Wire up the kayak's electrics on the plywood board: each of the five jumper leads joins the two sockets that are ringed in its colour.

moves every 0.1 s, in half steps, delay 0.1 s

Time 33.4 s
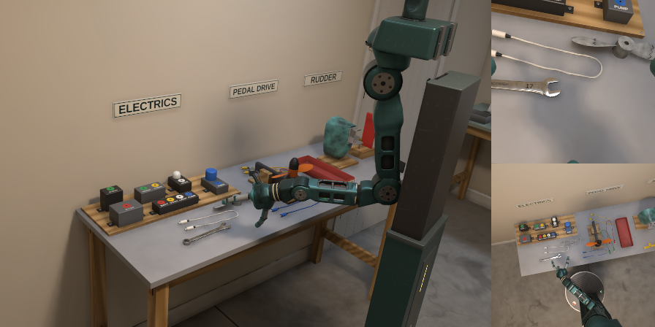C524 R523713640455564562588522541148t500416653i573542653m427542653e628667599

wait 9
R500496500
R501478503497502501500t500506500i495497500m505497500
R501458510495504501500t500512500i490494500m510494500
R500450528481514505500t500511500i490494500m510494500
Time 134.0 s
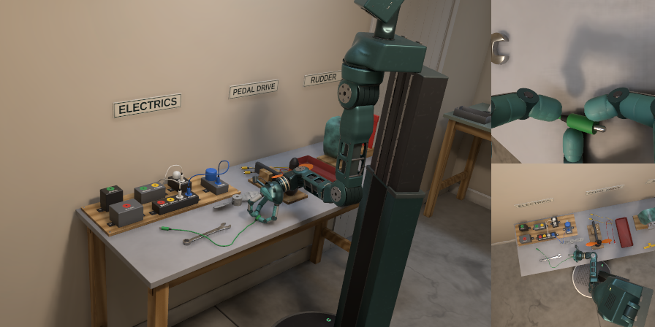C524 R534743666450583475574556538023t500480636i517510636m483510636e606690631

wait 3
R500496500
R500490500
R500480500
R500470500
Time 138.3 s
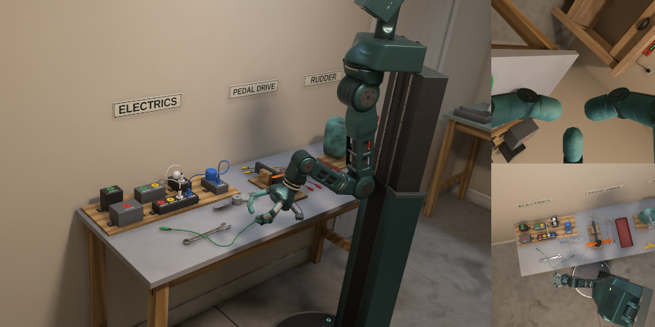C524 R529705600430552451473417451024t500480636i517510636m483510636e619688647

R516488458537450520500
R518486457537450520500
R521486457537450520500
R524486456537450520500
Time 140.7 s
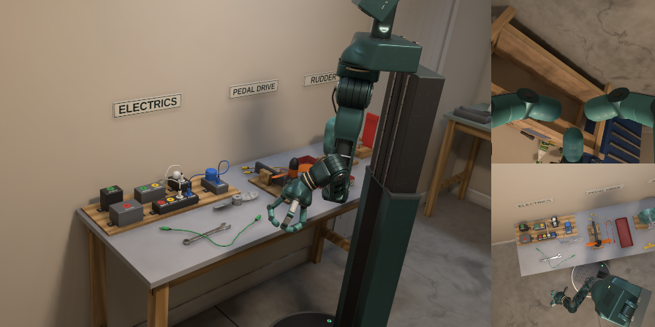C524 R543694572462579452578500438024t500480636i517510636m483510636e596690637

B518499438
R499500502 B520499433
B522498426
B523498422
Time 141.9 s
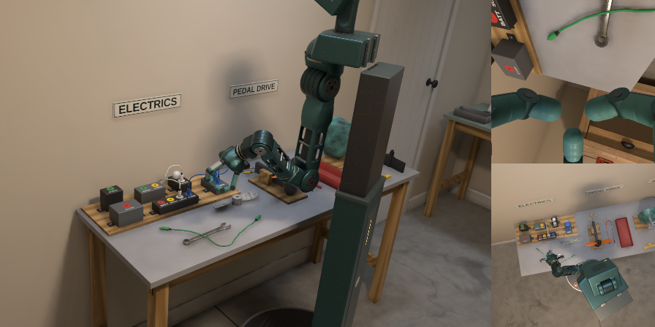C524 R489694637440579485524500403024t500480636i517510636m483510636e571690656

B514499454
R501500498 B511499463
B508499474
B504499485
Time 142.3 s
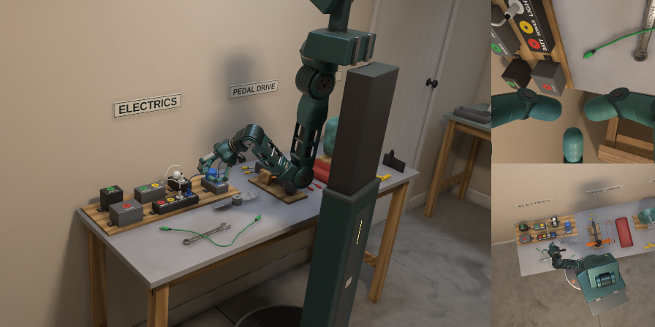C524 R484694651439579491514500401024t500480636i517510636m483510636e568690661

R502498497
hold
hold
hold
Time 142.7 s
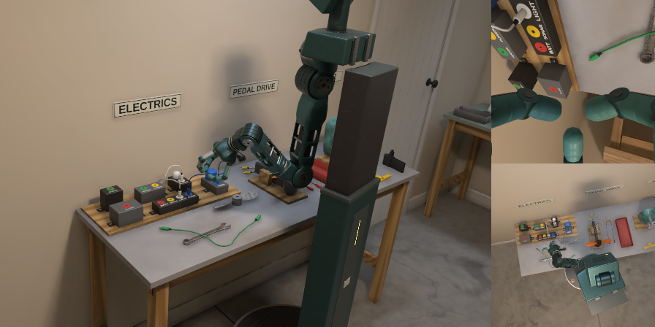C524 R484694652439579492512500401024t500480636i517510636m483510636e568690662

hold
R516494505502496497500 B500500500
R535492507508492491500
R553512508517484480500
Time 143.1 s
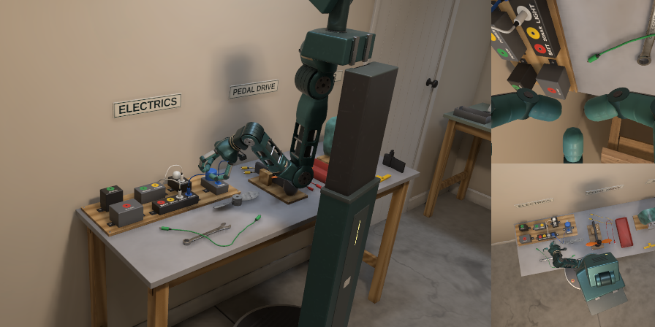C524 R486693653440580492514501401024t500480636i517510636m483510636e568690662

R563536512524476468500
R565550515522468459500
R561552515517466456500
R556552512517464456500
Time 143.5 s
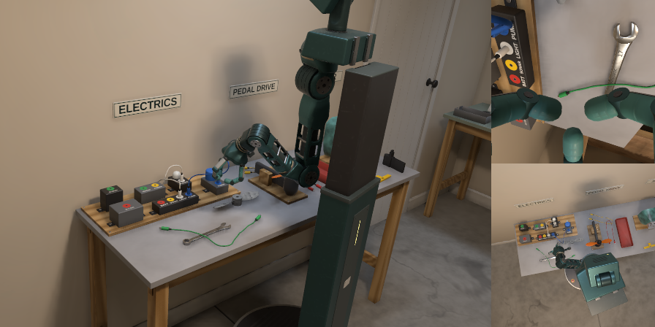C524 R500701656463593496534509407024t500480636i517510636m483510636e574690665

R552552510519462456500
R550550509520462454500
R549548508519462453500
R546548509516462454500
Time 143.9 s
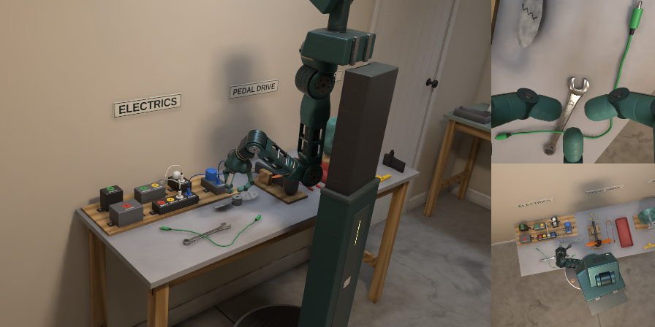C524 R512713658496600504561506421024t500480636i517510636m483510636e577690666

R545550510516464454500
R544552512515466451500
R542554511514468453500
R535548511511474458500
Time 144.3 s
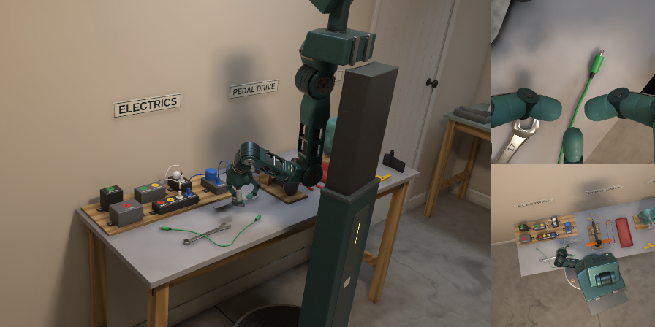C524 R524725661532592521580485442024t500480636i517510636m483510636e577690666

R526540511509482466500
R519532511506490478500
R514526508502496489500
R509514505500498496500
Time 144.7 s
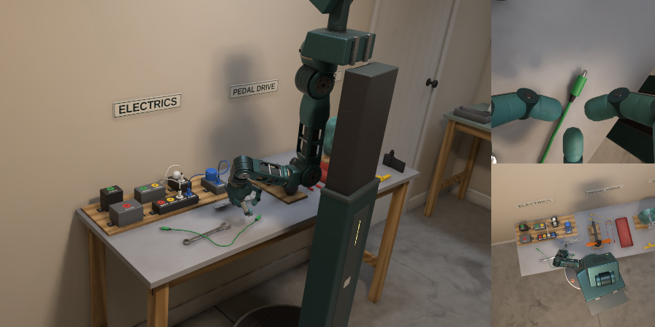C524 R529732664546584529581473449024t500480636i517510636m483510636e576690666

R502504501
hold
hold
hold
R498476496499502506500
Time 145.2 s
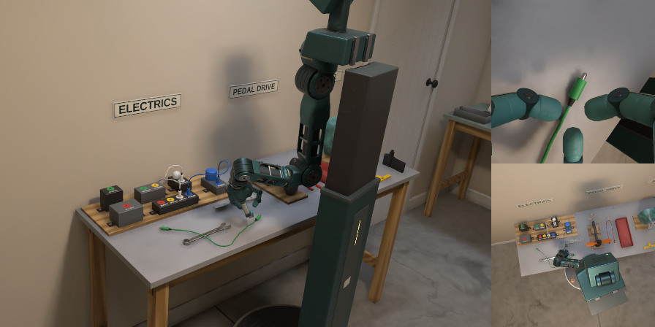C524 R530733664546584529582472449024t500480636i517510636m483510636e576690666

R492454490495504516500
R479442481491510532500
R468442472485516545500
R459446467482522550500
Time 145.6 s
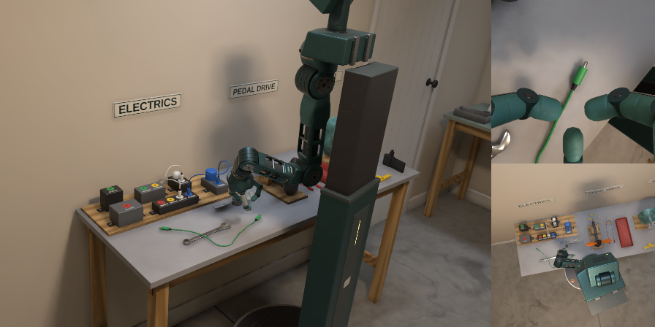C524 R526723661533592522583484446024t500480636i517510636m483510636e577690666

R455452462480526549500
R453456461479528548500
R452458460478530545500
R452460460476530544500
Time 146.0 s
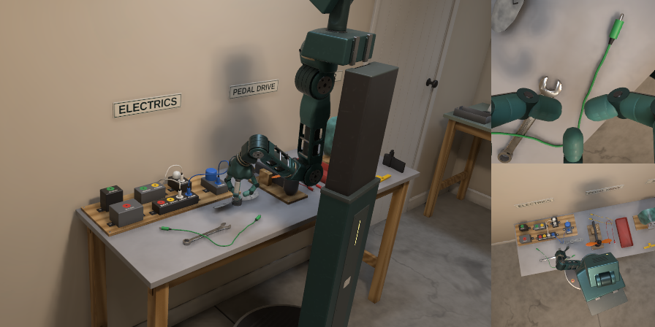C524 R514712651496600502571505429024t500480636i517510636m483510636e577690667

R451462457475530543500
R449460456471530541500
R446460454470528538500
R441458451470526538500
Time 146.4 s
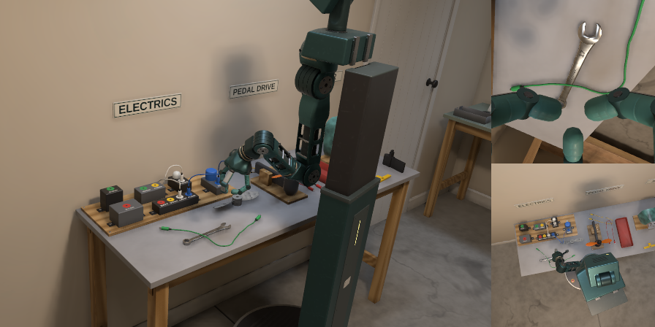C524 R502703641464593487551507414024t500480636i517510636m483510636e574690666

R441458451472524535500
R448462455476518528500
R460472465482512519500
R477484480489506510500
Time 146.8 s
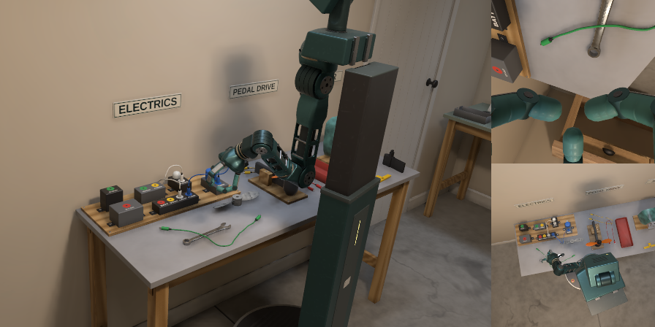C524 R491696632445581479538502408024t500480636i517510636m483510636e570690662

hold
hold
hold
hold
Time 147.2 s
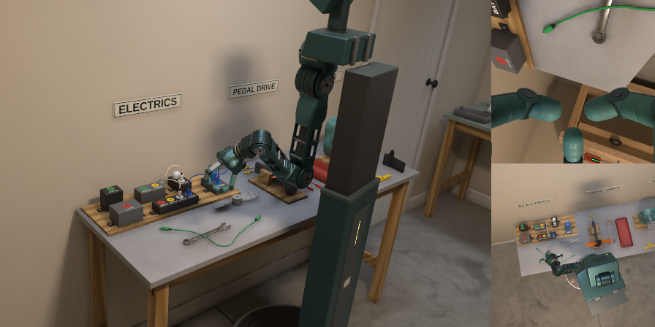C524 R489694630442579477537500407024t500480636i517510636m483510636e568690661

B500500499
B501500491
B503500475
R499500502 B504500457
R498500503 B505500444
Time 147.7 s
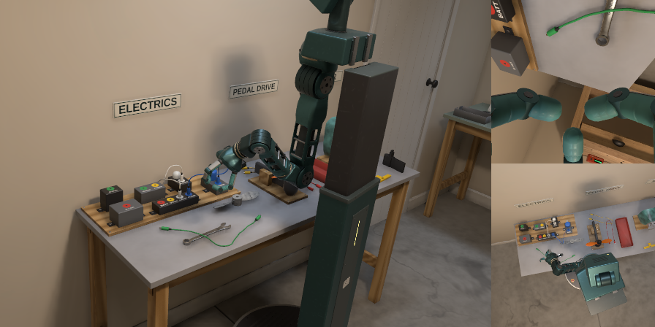C524 R489694633442579479534500406024t500480636i517510636m483510636e568690662

R500500504 B506500436
B507500433
B507500437
B506500445
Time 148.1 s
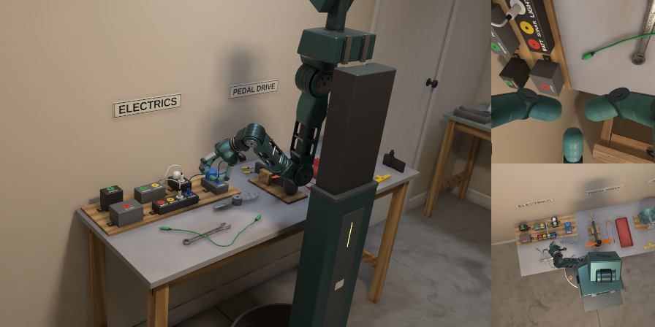C524 R485694654439579490516500401024t500480636i517510636m483510636e569690667

B504500458
B502500474
B501500490
R500498496
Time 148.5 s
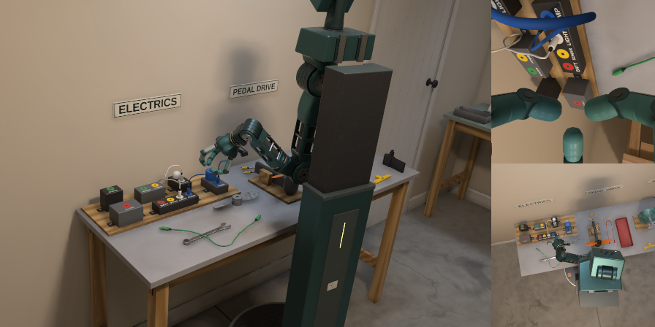C524 R485694669438579498503500400024t500480636i517510636m483510636e570690670

hold
R498500499
hold
hold
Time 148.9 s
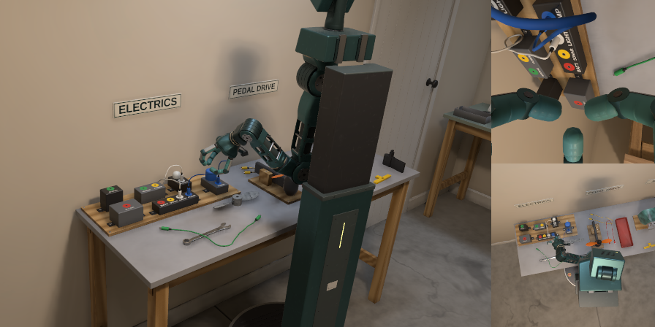C524 R485694668438579498503500400024t500480636i517510636m483510636e569690670

R506492490504492493500
R515490479507482483500
R527510467512470472500
R536536459517460464500
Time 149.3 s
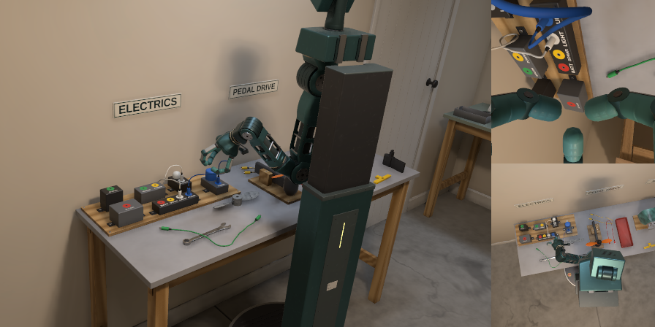C524 R487693666443582497509503400024t500480636i517510636m483510636e567690669

R543548458519456460500
R547550463521454461500
R552548468521454461500
R553546473522452459500
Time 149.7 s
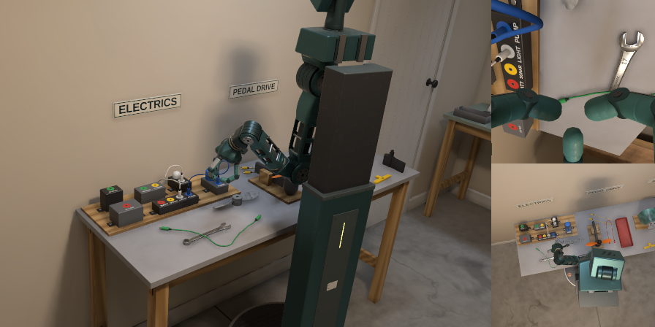C524 R496703657469595496541509409024t500480636i517510636m483510636e567690669

R554544479521452461500
R556542484521452461500
R556540491521452461500
R556538496521452461500
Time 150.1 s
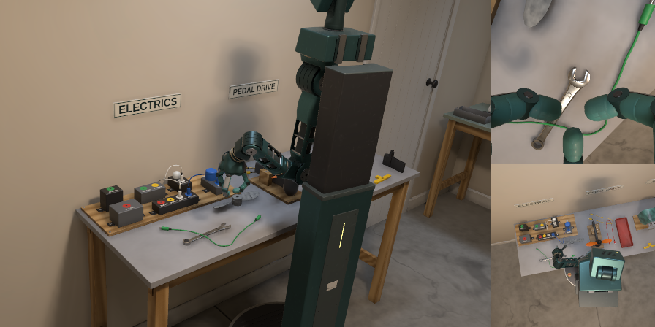C524 R509712653498600506573506432024t500480636i517510636m483510636e569690669

R556536500522450462500
R553534506521450464500
R551538512520450463500
R550540518520452466500
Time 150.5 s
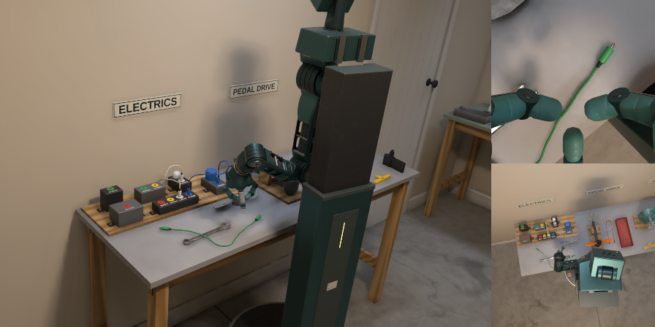C524 R521720654520594527592491463024t500480636i517510636m483510636e572690671

R542542523516462472500
R534542525511474481500
R522536522503488490500
R514528515
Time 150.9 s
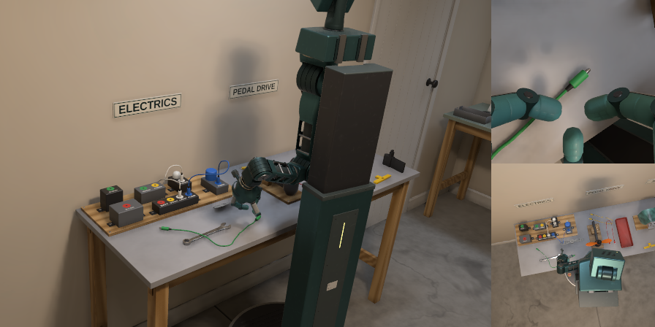C524 R532730659529584546596473489024t500480636i517510636m483510636e578690677

R508516510
R502506504500500500500
hold
hold
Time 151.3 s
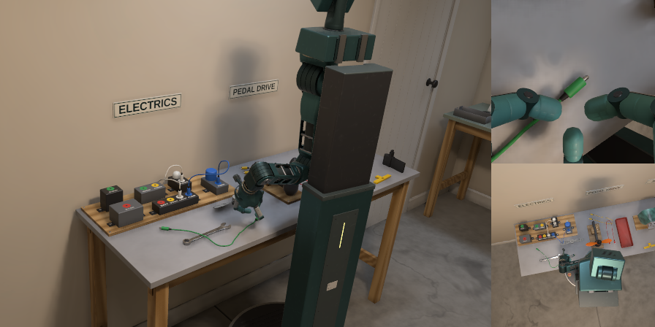C524 R533733661529584546596473489024t500480636i517510636m483510636e580689679

R510518515
R520538528
R519540527
R510530515
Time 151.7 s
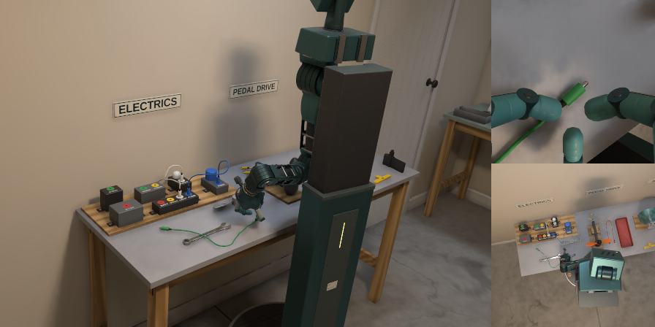C524 R535737664529584546596472489024t500480636i517510636m483510636e583689681

R504520505
R500514500
hold
R500502500t500503500i498499500m502499500
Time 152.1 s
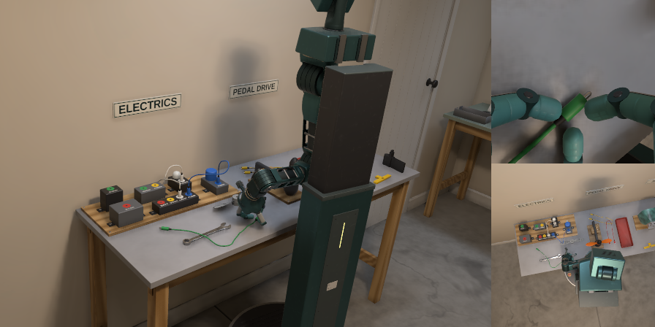C524 R536742666529584546596473489024t500480636i517510636m483510636e585688683

R500506500t500506500i496498500m504498500
R500510500i496498500
Rt500504500i496498500m504498500
R498502499t500504500i496498500m504498500
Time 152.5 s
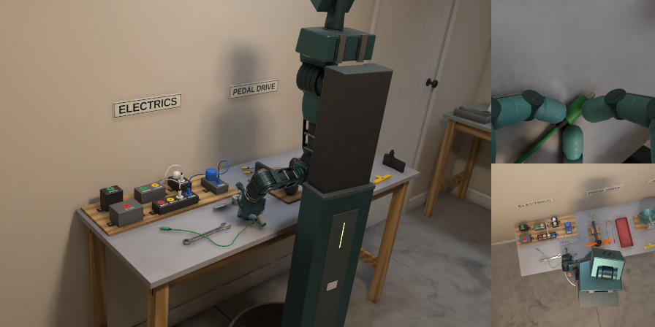C524 R536743666529584546596473489016t500485636i515508636m486508636e584688683

Rt500504500i496498500m504498500
Rt500499500i499500500m504498500
Rt500502498i497498498m503498497
Ri496498497m504498496
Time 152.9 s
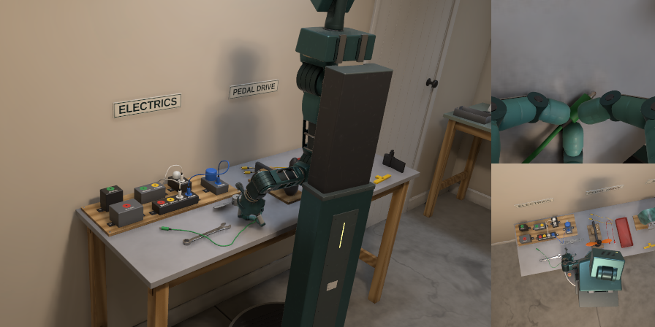C524 R536743666529584546596473489010t500487636i512507636m488507637e584688683

hold
R502500501500502500500i498499499m503498498
R502486501i499500501
R500472500t500503498
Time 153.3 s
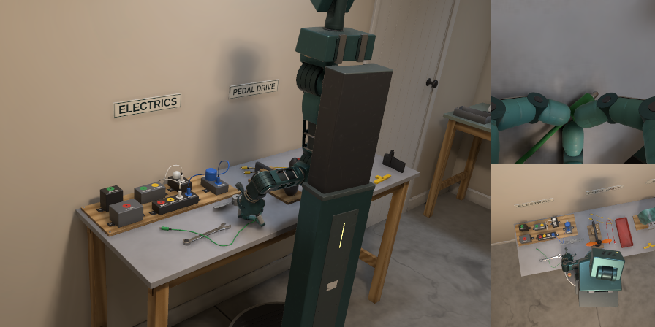C524 R536743666529584546596473489006t500488636i509505634m490506635e584688683

R500470500t500504498i498499500m503498498
R500474500t500504498i497498499m504497498
R500476500t500505497i496498498m505497497
R500478500t500505497i495497497m507496496
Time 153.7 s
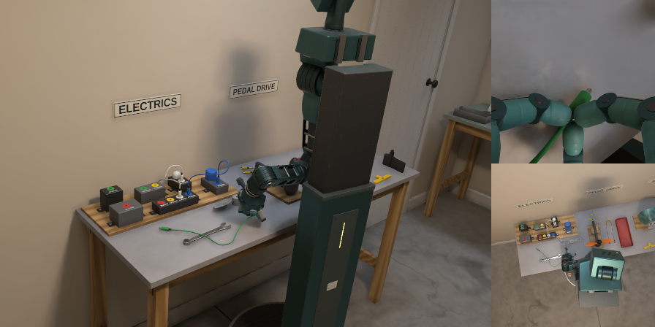C524 R536738666529584546596473489005t500489636i509505635m490506635e584688683

R500486500t500506497i495497497m508496495
Rt500506496m508495494
Rt500507496i495497497m509495494
Rt500508495i494497496m510494493
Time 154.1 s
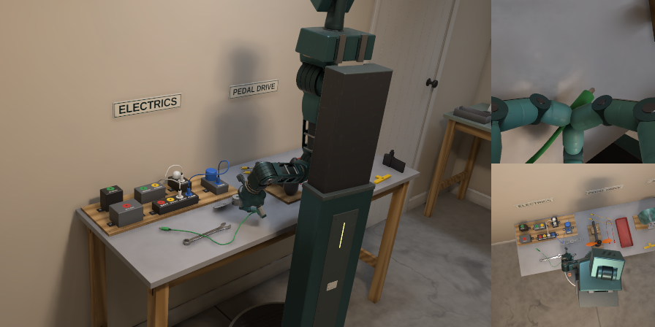C524 R536735666529584546596473489002t500490636i506503633m491505636e584688683

R500496500499500502500
R497472501494504506500t500507495i495497496m509495493
R492444502488508512500t500506496i496498498m508495494
R477424507482516522500t500506497i497498499m507496495
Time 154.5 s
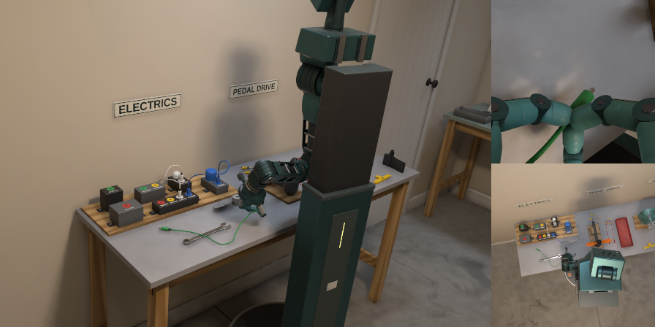C524 R536732666528585544596474488001t500490636i505503633m491505636e585688683

R457418509476524532500
R437426512477526535500i497498498
R418438512481526535500i496498497m508495494
R406450514484524535500
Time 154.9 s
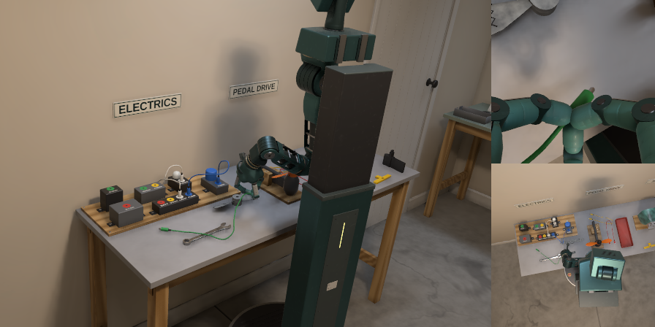C524 R527716667514596526597492476001t500490637i505503634m491505637e586688680

R399460514486518531500t500506496
R395466517487514530500
R393470516486510527500
R393474516488506523500i497498498m507496495
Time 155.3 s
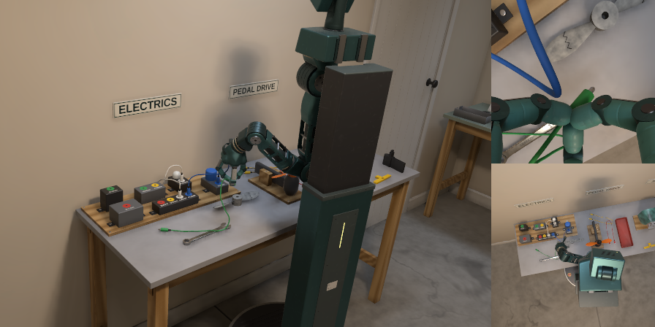C524 R505707670494599513592510462001t500490637i505503634m491505637e576690672

R391476515489502522500
R390480514491500520500
R389482515490500517500
R389484515489498514500
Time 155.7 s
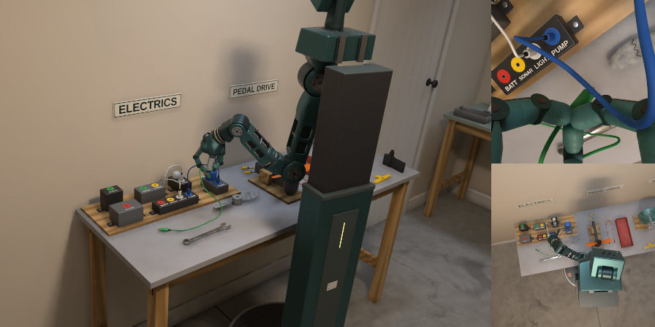C524 R478701673478597504588522458001t500490637i505503634m491505637e556688670

R389486515490498513500
R387490514491496511500
R387492514490496508500
R387498514490496506500
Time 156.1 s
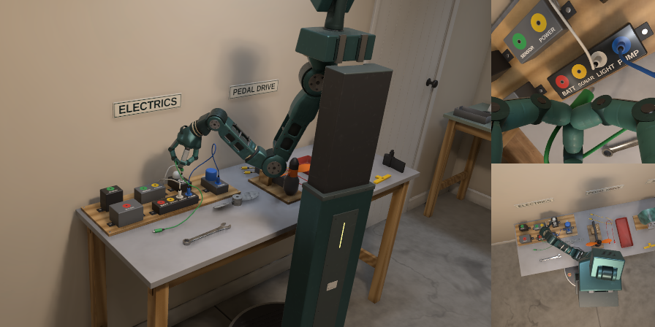C524 R453699676470595496587525458001t500490637i505503634m491505637e539683672

R387506514489496503500
R392522513490496497500
R401538511491498492500
R428552508492498490500
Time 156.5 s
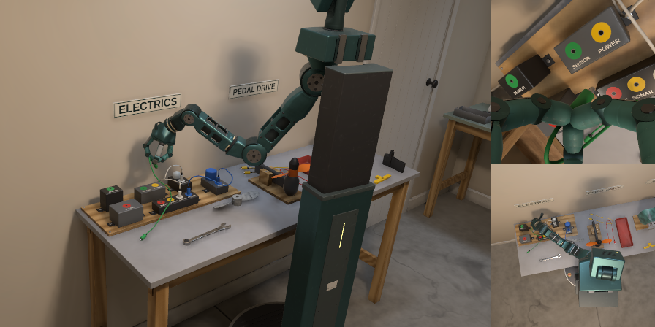C524 R432700679471595489588522458001t500490637i505503634m491505637e525676674

R461558503494498490500
R487552499497500493500
R497540498499500497500
R501522498t500505497i498499499m506496496
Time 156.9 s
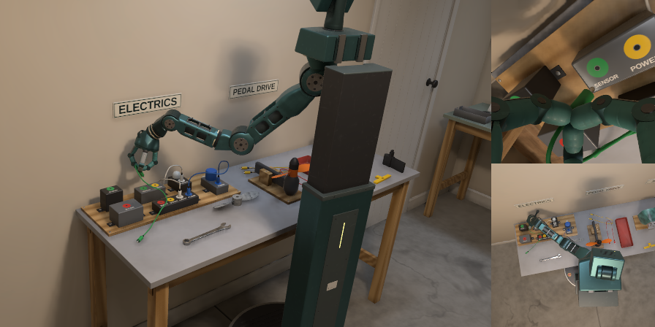C524 R421712680478596484590514458001t500490637i505503634m491505637e515668676

Ri499499499m505497496
hold
hold
hold
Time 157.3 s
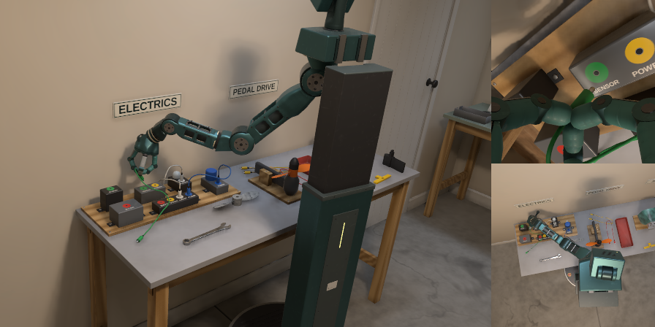C524 R421714680478596485590514458001t500490637i506503634m491505637e515668676

R501522510i497498498m507496495
R501540517t500507496i496498497m508495494
R501536510
R499520497t500507495i495497497
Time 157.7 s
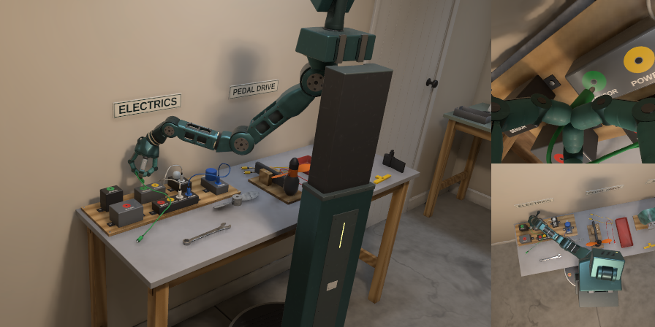C524 R422718682478596485590514458001t500490637i506503634m491505637e516668677

R499512490
R501510491
R500508493
R500508496
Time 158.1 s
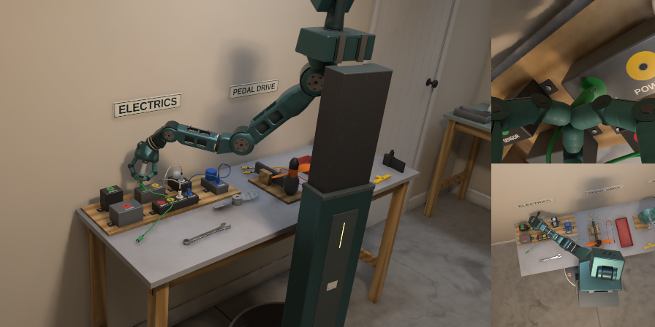C524 R421722681478596485590514458001t500490637i505503635m491505637e516668676

R501510498
R504512500
R509508505503502495500t500508494i495497496m510494492
R511506509506502490500t500509494i494496495m511494491
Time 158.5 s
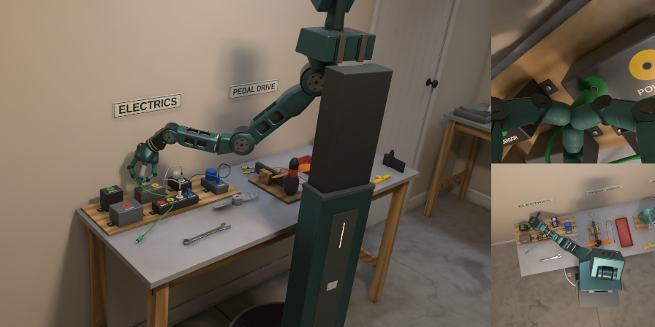C524 R421723680478596485590514458001t500490637i505503634m491505637e516668676

R511504509508500486500i493496495m512493491
R511504509509500485500
R511504509509500485500i493496494
R511506509508500486500t500510493
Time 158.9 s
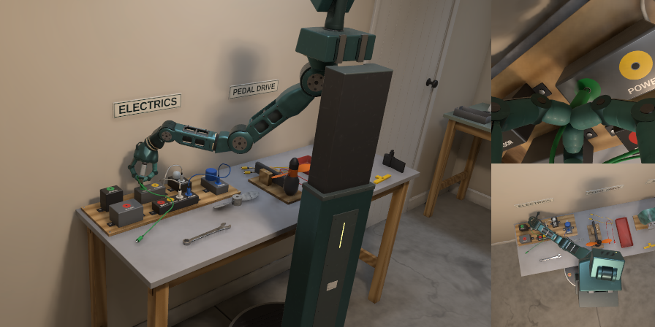C524 R423722681486599491590509458001t500490637i505503635m491505637e512665675

R513506510508500486500
R513506510509500485500
R511508509509500485500
R509506508508500486500
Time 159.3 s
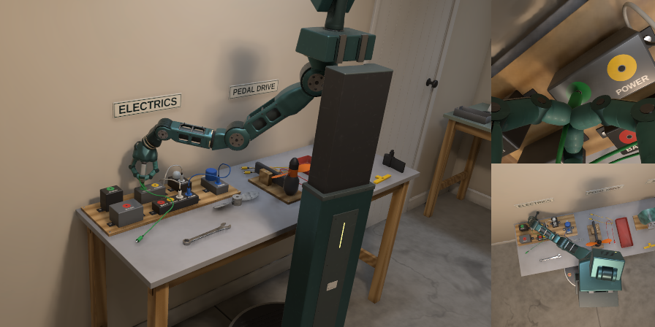C524 R424721683494600496591504459001t500490637i505503634m490506638e510663675

R509506505506500490500
R507508504
hold
hold
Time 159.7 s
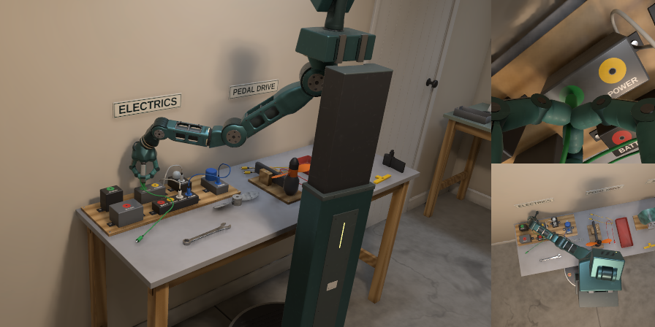C524 R425721683499600500591500459002t500490637i505503635m490506638e507660674

R504510505t500511492i490494492m515491488
R504512505t500512491i490494491m515491487
R504516505
R505518503
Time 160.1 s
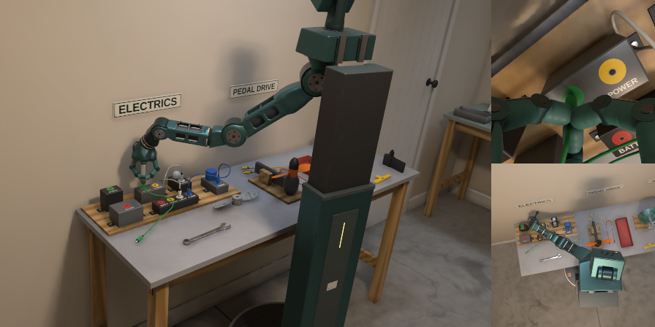C524 R425721684499600500591501459002t500490637i505503635m490506638e507660674

R505518503
hold
hold
R507522504
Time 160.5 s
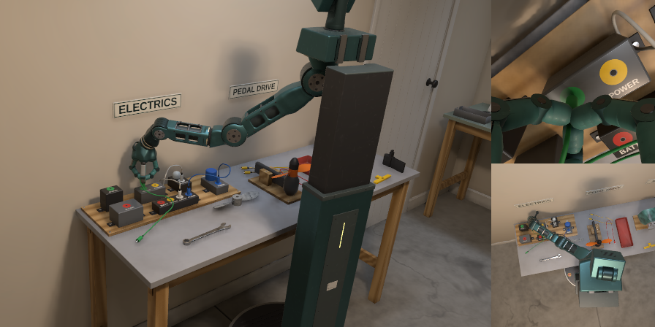C524 R425722684499600500591501459002t500490637i505503634m490506637e507660674

R509526505
R510530503
R508532502
R507526504
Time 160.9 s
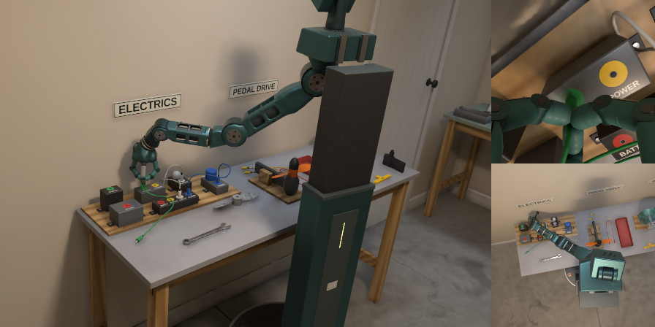C524 R425723684499600500591501459002t500490637i505503634m490506637e507660674

hold
hold
R503514502501500498500t500510493i491495493m514492490
R502504501500500500500t500502497i499500498m506497495
